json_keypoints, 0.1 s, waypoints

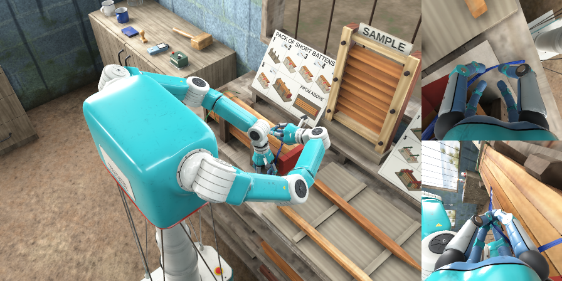R 506 -41 1015, -18 91 -37, -38 -41 -83, 0, tips 0 -4 125, 7 0 126, 0 4 127, -7 0 127. L 408 -113 883, -3 -26 -96, -96 -25 10, 33, tips 0 24 123, 24 0 123, 0 -23 123, -23 0 123. Base. Camera -320 -792 2093, 40 58 -71, 79 -62 -6
{"right": {"points": [528.1, -150.0, 1059.0, 510.3, -36.5, 1023.1, 502.7, -44.6, 1006.5], "thumb": [0.0, -3.9, 125.0], "index": [7.3, 0.0, 125.6], "middle": [0.0, 4.1, 126.9], "ring": [-6.8, 0.0, 126.6]}, "left": {"points": [411.7, -81.0, 998.3, 382.6, -119.2, 885.2, 433.9, -105.9, 880.0], "thumb": [0.0, 23.6, 123.1], "index": [23.6, 0.0, 123.2], "middle": [0.0, -23.0, 123.1], "ring": [-23.5, 0.0, 123.0]}, "base": [0.0, 0.0, 0.000]}

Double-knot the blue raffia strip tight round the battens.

{"right": {"points": [528.1, -149.8, 1059.1, 510.2, -36.3, 1023.2, 502.6, -44.5, 1006.6], "thumb": [0.0, 14.7, 113.6], "index": [-18.5, 0.0, 107.2], "middle": [0.0, -23.7, 110.5], "ring": [19.8, 0.0, 108.5]}, "left": {"points": [413.1, -81.1, 997.7, 384.2, -119.6, 884.6, 435.6, -106.0, 879.5], "thumb": [0.0, 23.4, 123.1], "index": [23.7, 0.0, 123.2], "middle": [0.0, -23.5, 123.2], "ring": [-24.1, 0.0, 122.9]}, "base": [0.3, 0.0, 0.000]}
